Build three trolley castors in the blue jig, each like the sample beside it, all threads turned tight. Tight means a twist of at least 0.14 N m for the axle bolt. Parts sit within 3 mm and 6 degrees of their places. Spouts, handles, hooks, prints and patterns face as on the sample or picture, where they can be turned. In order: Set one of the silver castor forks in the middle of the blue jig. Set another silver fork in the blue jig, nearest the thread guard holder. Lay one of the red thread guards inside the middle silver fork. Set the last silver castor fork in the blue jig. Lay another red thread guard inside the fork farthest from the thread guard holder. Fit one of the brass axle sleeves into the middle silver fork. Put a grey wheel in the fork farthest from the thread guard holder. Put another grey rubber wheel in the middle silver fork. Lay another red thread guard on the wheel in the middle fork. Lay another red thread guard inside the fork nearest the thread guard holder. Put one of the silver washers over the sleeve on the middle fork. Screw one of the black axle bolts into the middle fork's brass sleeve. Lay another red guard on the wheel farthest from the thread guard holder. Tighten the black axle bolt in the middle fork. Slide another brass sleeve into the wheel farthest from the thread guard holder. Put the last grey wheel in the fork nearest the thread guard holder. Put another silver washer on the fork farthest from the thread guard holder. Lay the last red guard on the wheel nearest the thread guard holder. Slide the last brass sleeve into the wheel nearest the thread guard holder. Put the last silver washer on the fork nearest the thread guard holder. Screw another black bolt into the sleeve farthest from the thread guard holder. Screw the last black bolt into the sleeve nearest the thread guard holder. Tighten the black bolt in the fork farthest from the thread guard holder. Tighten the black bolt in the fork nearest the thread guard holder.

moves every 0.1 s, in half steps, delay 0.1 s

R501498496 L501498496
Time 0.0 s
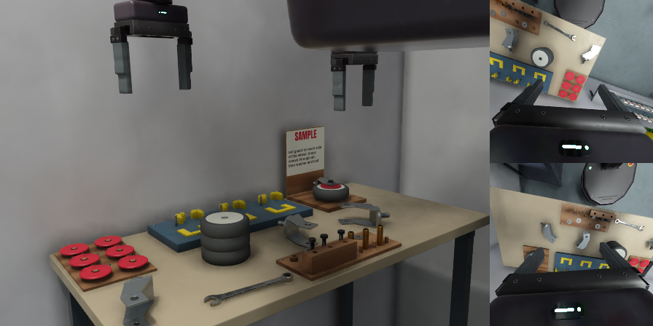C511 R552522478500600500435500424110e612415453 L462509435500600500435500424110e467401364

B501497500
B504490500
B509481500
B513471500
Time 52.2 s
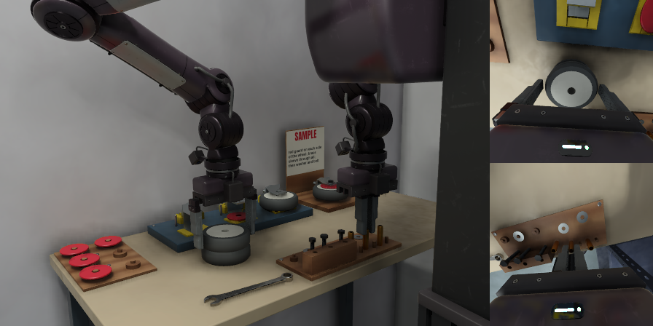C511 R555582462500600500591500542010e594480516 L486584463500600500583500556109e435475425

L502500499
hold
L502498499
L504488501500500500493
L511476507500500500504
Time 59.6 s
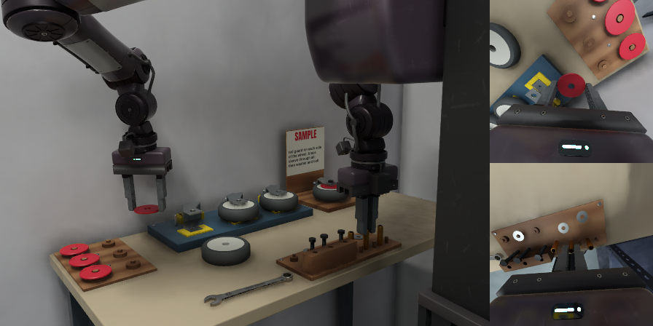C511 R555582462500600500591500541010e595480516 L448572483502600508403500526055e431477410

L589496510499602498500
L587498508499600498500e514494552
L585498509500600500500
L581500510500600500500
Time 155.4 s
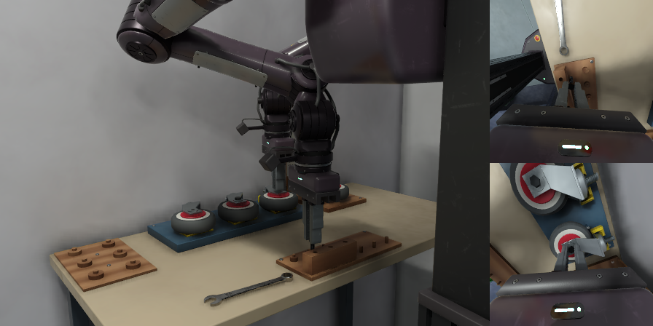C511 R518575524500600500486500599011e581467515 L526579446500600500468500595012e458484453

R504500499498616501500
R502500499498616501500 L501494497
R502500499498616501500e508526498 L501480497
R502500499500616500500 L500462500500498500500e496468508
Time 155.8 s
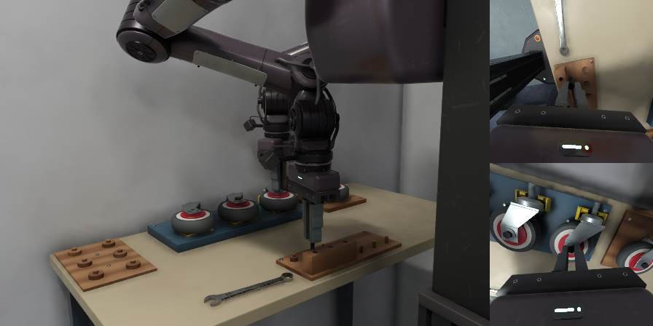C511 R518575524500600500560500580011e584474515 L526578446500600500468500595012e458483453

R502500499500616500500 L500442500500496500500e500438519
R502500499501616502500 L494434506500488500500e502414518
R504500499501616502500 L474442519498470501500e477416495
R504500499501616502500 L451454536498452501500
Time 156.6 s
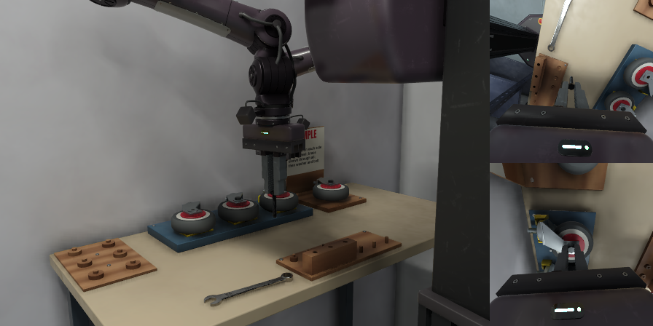C511 R518575524500600500558500418011e587483514 L507559460501600499419501558012e445461444

R502500499501616502500e496498499 L410496572501410502500
R504500499501614502500e496502499 L409498571501410502500
R504500499502614499500e495500497 L408502569501414502500
R504500499502616499500e495504497 L413504565501422502500
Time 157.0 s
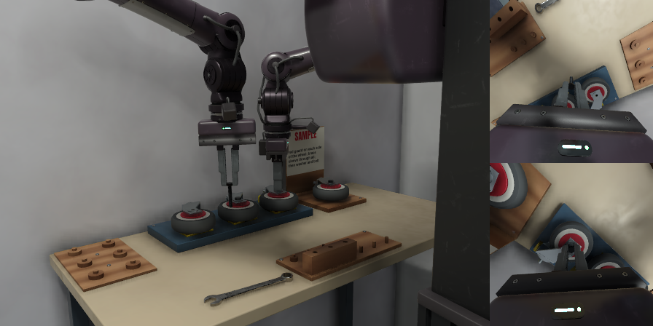C511 R518575524500600500484500401011e587483514 L489558474501600499400501501012e437460431

R504500499500616500500e496500499 L420504561501432502500
R504500499500608500500 L438506549503448501500
R504500499502594499500 L460510533503470501500
R504500499502570499510 L478510517500486500500
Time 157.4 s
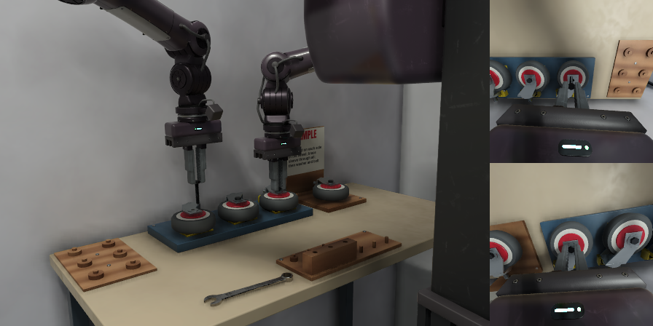C511 R518575524500600500414500448011e587483514 L471560488501600500413500451012e436462429

R504500499500536500508 L494504506500494500500
hold
hold
hold
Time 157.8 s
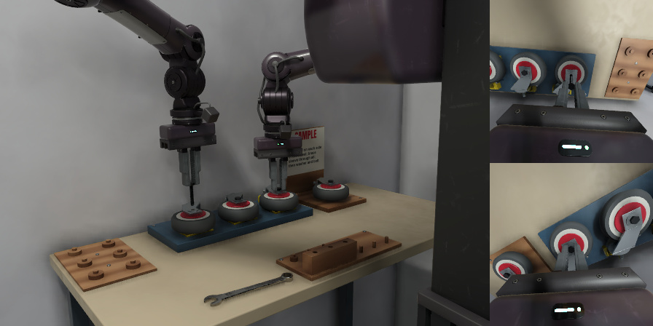C511 R518575524500600500402500479011e588486513 L468562490501600500417500445012e436463430

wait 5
L504498499
R502498499
hold
hold
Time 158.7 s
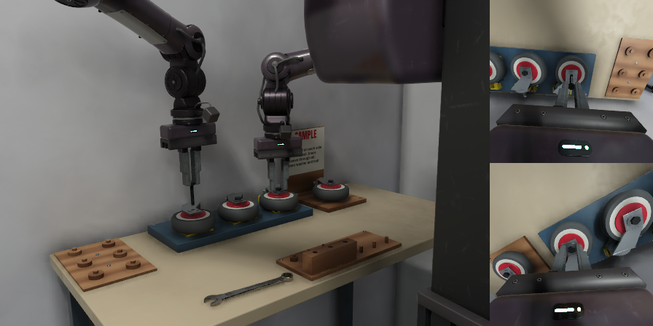C511 R518575524500600500402500479019e588486513 L468562490501600500417500445012e436463430

L501502497
R501498497 L501506497
L501510497
L502512499
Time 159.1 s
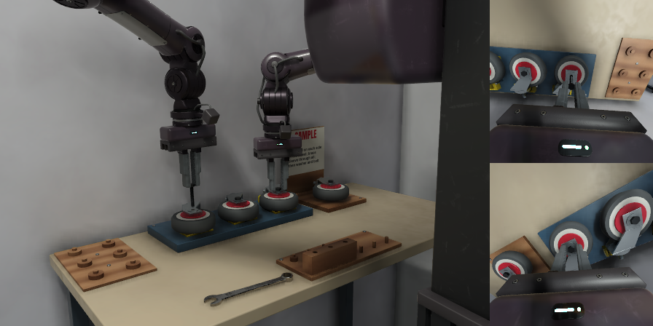C511 R518575524500600500402500479019e587486513 L468562490501600500417500445012e436463430

L502512499
R504498499500496500500 L503510497
R503498497500476500500e494488502 L503506497
R503498497500450500500
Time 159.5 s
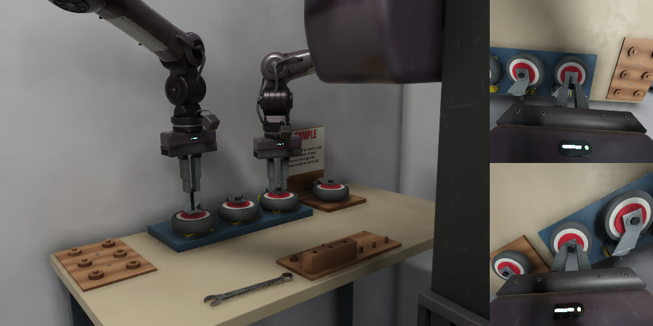C511 R518575524500600500403500478019e587486513 L468565490500600500417500445012e436465431

R502498499500422500500
R504498499500398500500
R503500497500388500500e489474504
R502498499501388502500
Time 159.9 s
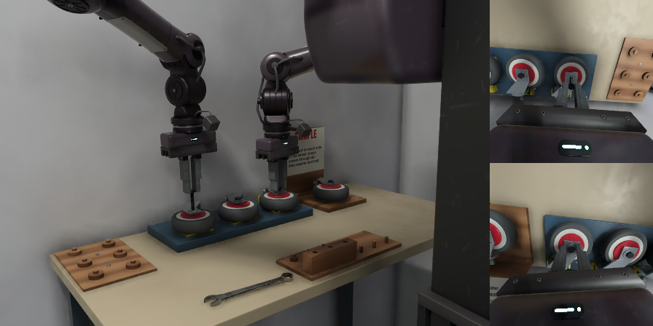C511 R518575524501600500438500421019e586482514 L468566490501600500417500445012e436465431

R502498499501388502500
R504498499500386500500e484472501
R501498497500386500500
R501498497500388500500
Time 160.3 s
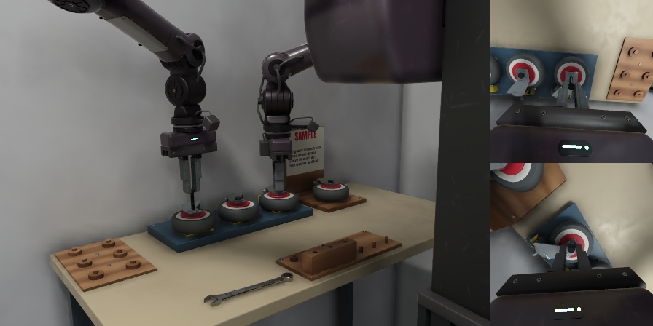C511 R518575524500600500510500400019e585475515 L468566490501600500417500445012e436465431

R503498497500388500500e485472498
R501498497500386500500
R502498499501386502500e478464496
R504498499501388502500
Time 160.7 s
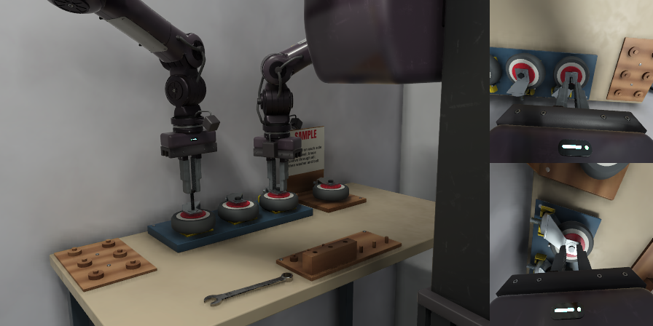C511 R518575524500600500582500443019e582469515 L468566490501600500417500445012e436465431

R504498499500388500500
R504498499500388500500e484484495
R502496499501388502500e493492498
R504498499500386500500e493500498 L502498499
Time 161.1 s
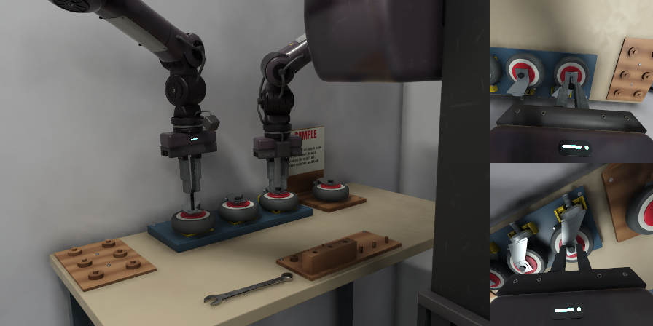C511 R518575524500600500593500536019e578462514 L468566490501600500417501445012e437464431

R504498499500386500500e493502498 Le502502508
R502498499501388502500e496500499
R501498497501386502500e497504499
R504498499500386500500e496506499
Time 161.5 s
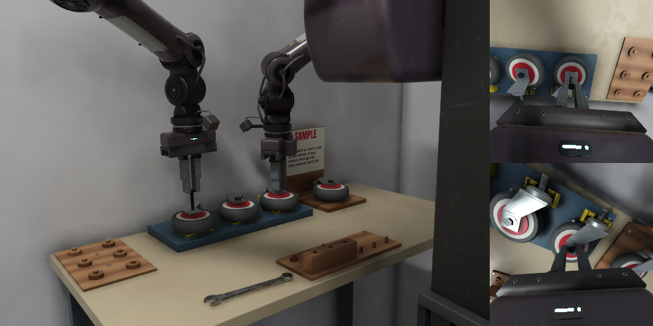C511 R518575524500600500542500591019e578461514 L468566490501600500417500445012e437464431

R504500499500388500500e496506499
R502498499500392500500e496506499
R501498497500414500500
R501498497500442500481
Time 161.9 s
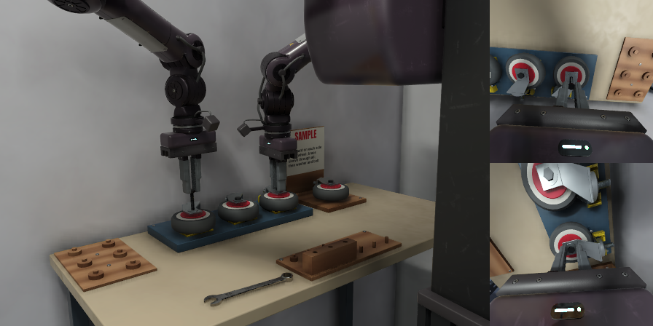C511 R518575524500600500452501588019e578461514 L468566490501600500417500445012e437465431

R504498499500468500500e499510503
R504498499500486500500
R504500499500494500500
hold
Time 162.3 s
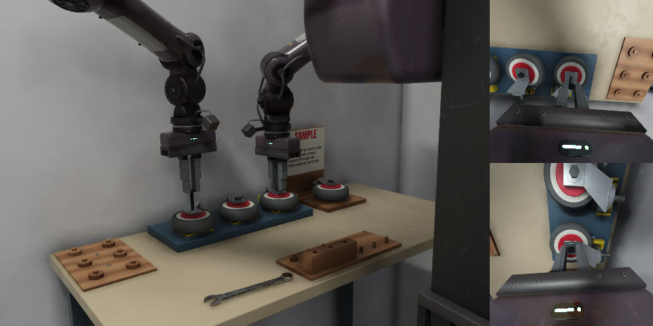C511 R518575524500600500434501575017e578462514 L468565490501600500417501445012e437464431

hold
hold
hold
R501498497501526502500 L504510499
R501498497501554502500 L504526499
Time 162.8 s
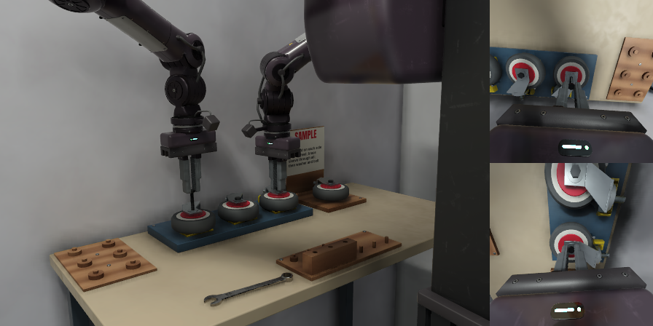C511 R518575524501600500435501576011e578461514 L468566490501600500417501445012e437464431

R501498497500580500500 L503534497
R503498497500600500500 L503534497
R504498499501610502500 L502526499
R503498497501614502500 L502516499500506500500
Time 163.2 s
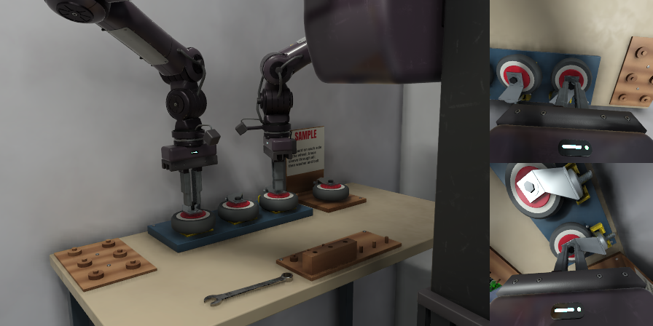C511 R517575524500600499485501599011e581467515 L468573490501600500417500445012e437468432

R501498497500614500500 L502506499500534500500
R501498497500612500500 L504502499502566499500e507486515
R502498499500612500500 L504502499502592499500
R501498497500614500500 L504502499500608500500
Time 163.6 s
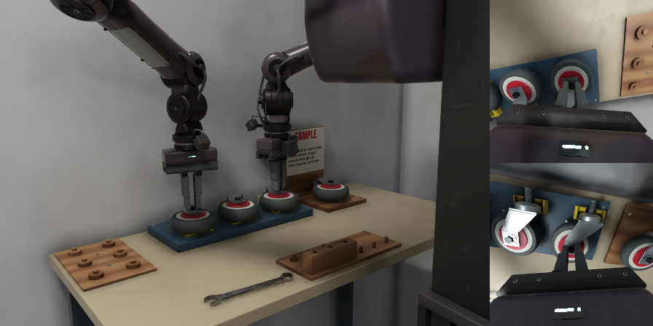C511 R518575524500600500574500567011e584474515 L468575490500600500403500477012e438467434

R501500497500614500500 L503502497500614500500e510476518
R501500497500612500500 L503502497499616498500
R501500497500612500500 L501502497499618498500
R501500497500612500500e499516496 L501502497500616500500e507494510
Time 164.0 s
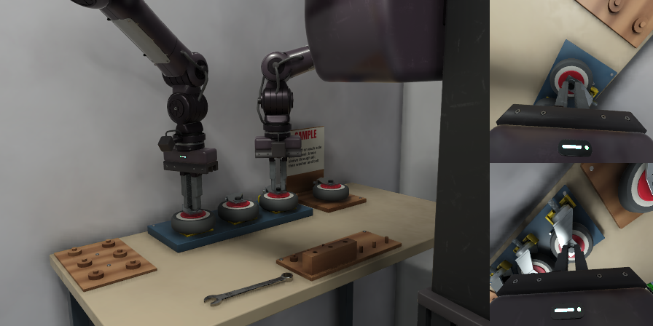C511 R518575524500600500599500487011e586481514 L468575490500600500420500559012e440462437

R501500497500614500500e497502499 L501502497500616500500e504504507
R501500497500614500500e496496499 L501502497500616500500
R501500497500614500500 L502502499500616500500e504504507
R499500498500614500500e495500497 L502502499498616501500e501508504
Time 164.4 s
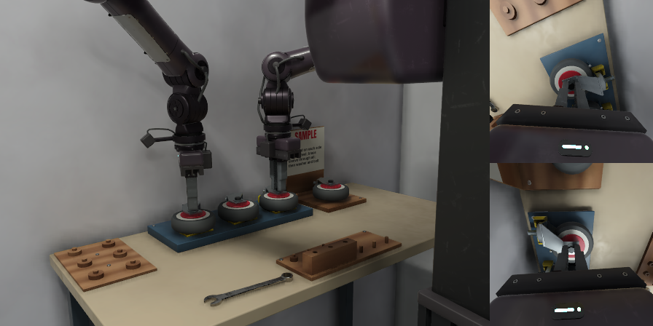C511 R518575524500600500562500422011e587482514 L468575490500600500484500599012e440460437

R499500498500614500500 L502502499500616500500e504506505
R500500500500612500500e493500498 L502500499500618500500e504504505
R500500500501612502500e496496499 L502500499498616501500e504504505
R500500500501614502500e496500499 L502500499500616500500e499516498
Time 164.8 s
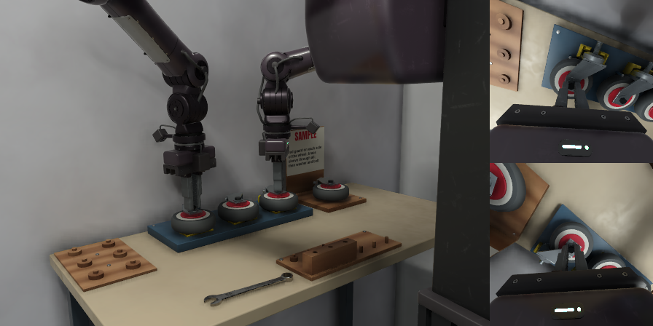C511 R518575524501600500480501402011e586483514 L468575490500600500567500574012e440460437

R500500500501614502500e496500499 L502500499500616500500e499514498
R500500500500610500500e497504497 L502500499500616500500e501510502
R500500500500590500500 L502500499500616500500e502502506
R500500500501564502510 L502500499500614500500e502504506
